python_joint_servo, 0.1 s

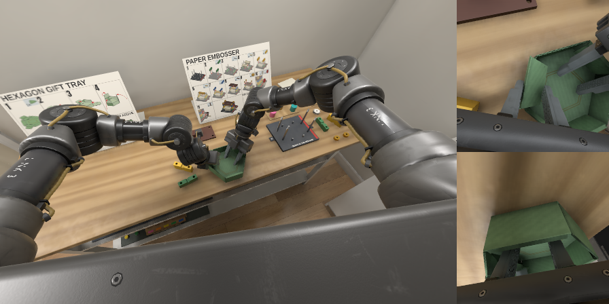R joints 82 12 -124 73 -40 30 25, 492 -73 17, -34 38 -86, -74 -67 0, 44. L joints 72 13 -104 102 -58 -39 153, 483 12 41, 34 -24 -91, -31 -94 13, 31. Torso joints 858. Base. Camera 116 -9 680, 53 -7 -85, -14 -99 0
right.servo_j([1.423, 0.215, -2.172, 1.270, -0.704, 0.523, 0.441])
right.gripper.move(0.044)
left.servo_j([1.260, 0.219, -1.811, 1.777, -1.004, -0.685, 2.664])
left.gripper.move(0.031)
torso.move(0.858)
base.move(0.000, 0.000, 0.000)

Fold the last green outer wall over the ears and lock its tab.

right.servo_j([1.411, 0.210, -2.176, 1.259, -0.699, 0.518, 0.437])
left.servo_j([1.259, 0.149, -1.852, 1.773, -1.100, -0.807, 2.757])
left.gripper.move(0.028)
